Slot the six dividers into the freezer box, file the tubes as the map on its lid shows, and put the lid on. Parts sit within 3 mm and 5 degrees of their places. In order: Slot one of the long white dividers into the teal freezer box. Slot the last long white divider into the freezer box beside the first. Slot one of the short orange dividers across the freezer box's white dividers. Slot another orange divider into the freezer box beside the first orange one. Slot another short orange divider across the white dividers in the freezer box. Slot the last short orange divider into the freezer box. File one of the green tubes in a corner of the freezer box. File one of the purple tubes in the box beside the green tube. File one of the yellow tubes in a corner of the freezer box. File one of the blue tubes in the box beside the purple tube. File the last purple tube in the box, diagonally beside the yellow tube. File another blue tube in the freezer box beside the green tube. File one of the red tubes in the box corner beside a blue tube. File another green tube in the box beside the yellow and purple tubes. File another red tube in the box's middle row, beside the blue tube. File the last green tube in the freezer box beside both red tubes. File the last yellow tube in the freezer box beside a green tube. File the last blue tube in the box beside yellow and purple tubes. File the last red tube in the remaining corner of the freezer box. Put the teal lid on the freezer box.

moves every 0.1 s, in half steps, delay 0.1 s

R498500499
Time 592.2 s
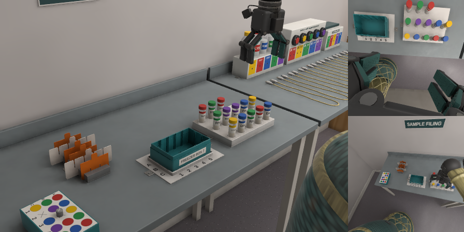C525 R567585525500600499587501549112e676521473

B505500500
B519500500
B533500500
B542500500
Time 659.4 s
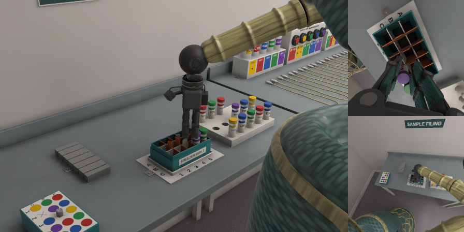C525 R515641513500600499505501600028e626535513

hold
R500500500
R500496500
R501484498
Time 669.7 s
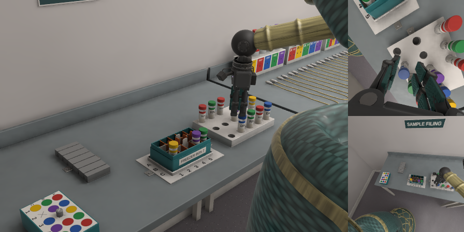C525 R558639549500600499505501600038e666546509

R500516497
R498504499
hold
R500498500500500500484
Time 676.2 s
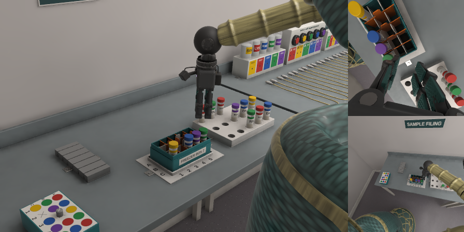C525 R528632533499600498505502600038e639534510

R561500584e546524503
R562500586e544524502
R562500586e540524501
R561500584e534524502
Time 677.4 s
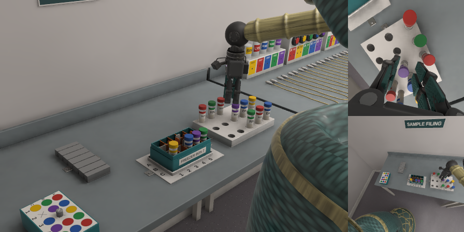C525 R556636571499600499505501600038e657547513

R498500499
R498510499
R500522497
R500528497
R498526499
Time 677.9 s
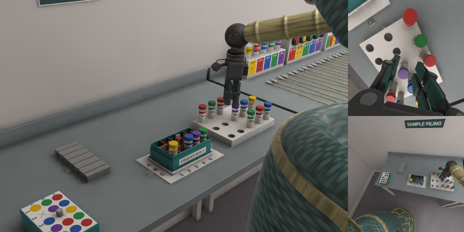C525 R556639571500600499505501600038e656548513

R498514499
hold
hold
R500500500500500500484
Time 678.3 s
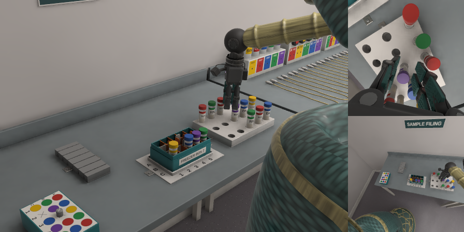C525 R555642571500600499505501600038e656548514

R500500500
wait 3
R498498499500500500494
hold
hold
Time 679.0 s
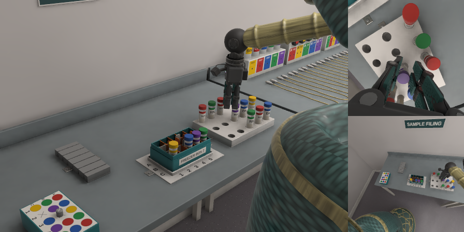C525 R555642571499600499505501600027e656548514

R498488499
R498476499e505498497
R500464500
R501456498
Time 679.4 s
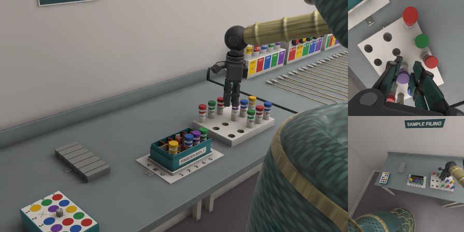C525 R556638571499600499505501600027e657548513

R500436497
R497420495e504474485
R486410486e497470485
R473414470e490464484
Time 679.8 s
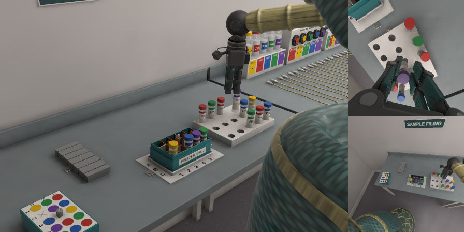C525 R555622570499600499505501600027e657542510

R453438450e477464487
R437464432e466466491
R428486424e460472496
R427498421e458476497
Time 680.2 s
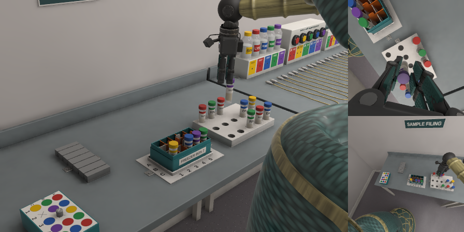C525 R542613557500600499505501600027e651535508

R429502422e456478498
R429500422e451476497
R429500422e448476497
R429500422e447476496
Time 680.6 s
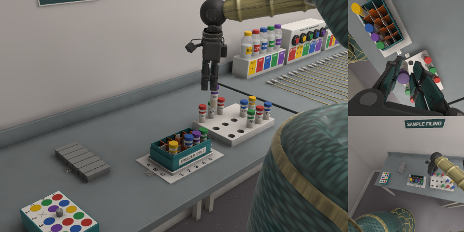C525 R529613542500600499505501600027e643531507

R429500422e443478495
R429500422e439478492
R427500421e436478490
R428500424e433480490
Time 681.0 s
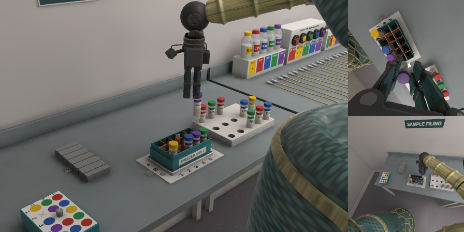C525 R513613525500600499505501600027e630525506

R432502425e435482489
R437506432e439486490
R455512451e454492494
R473516470e470498499
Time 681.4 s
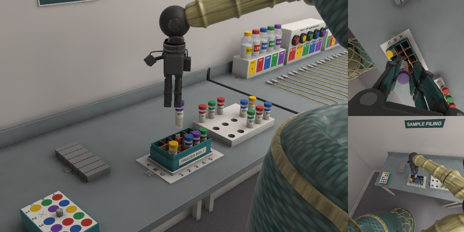C525 R499614510500600499505501600027e616521503

R490510487e489502501
Re499502502
R500498500
hold
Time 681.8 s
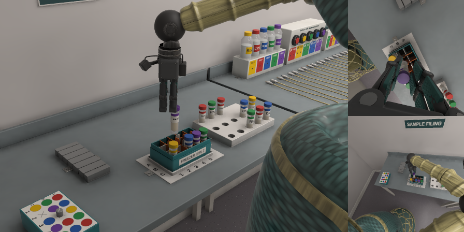C525 R497616508499600498505502600027e612521503

R500502500
R500516500
R500532500
R500544500
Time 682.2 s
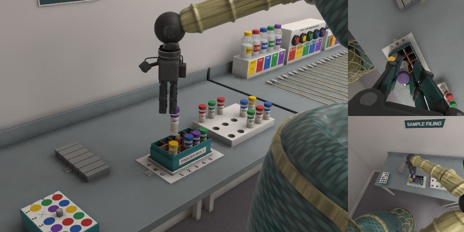C525 R497619508499600498505502600027e611522504

R500550500e490518512
R501556498e487522516
R500558500e486522514
R500554500e484520513
